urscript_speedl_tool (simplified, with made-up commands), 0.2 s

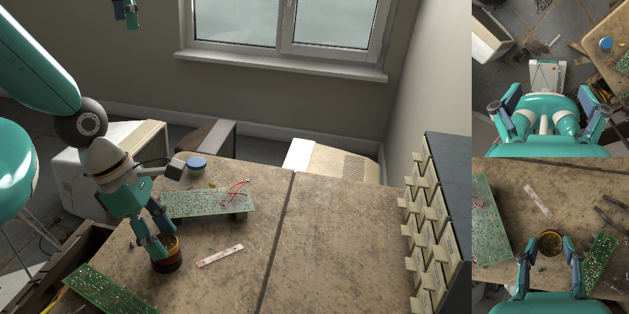R -112 458 461, 42 91 -4, -10 0 -100, 45. L -254 222 928, 0 100 0, 49 0 -87, 96. Camera 512, 1 54 84, 100 -2 0

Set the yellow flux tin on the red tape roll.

right: speedl(in_tool([-0.001, -0.002, -0.001, 0.00, 0.00, 0.00]), a=5)
right: rq_move(144)
left: speedl(in_tool([0.000, 0.000, 0.000, 0.00, 0.00, 0.00]), a=5)
left: rq_move(0)
